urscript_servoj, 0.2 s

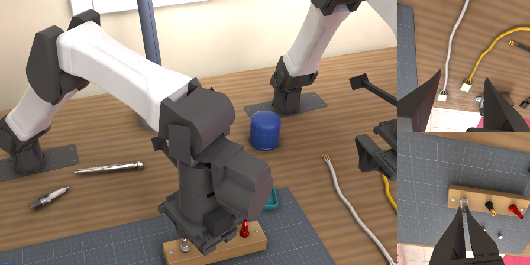R joints 33 43 56 81 90 16, 394 -68 73, -1 0 -100, -30 95 0, 9. L joints 1 24 77 79 91 -1, 396 296 110, 0 2 -100, 5 100 2, 75. Camera 848 -198 647, -74 26 -62, 33 94 -1
servoj([0.5781, 0.7463, 0.9840, 1.4195, 1.5700, 0.2753]) # right
rq_move(225) # right
servoj([0.0258, 0.4221, 1.3461, 1.3724, 1.5887, -0.0255]) # left
rq_move(0) # left

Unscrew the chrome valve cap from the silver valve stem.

servoj([0.6173, 0.7528, 0.9723, 1.4239, 1.5689, -0.1232]) # right
rq_move(255) # right
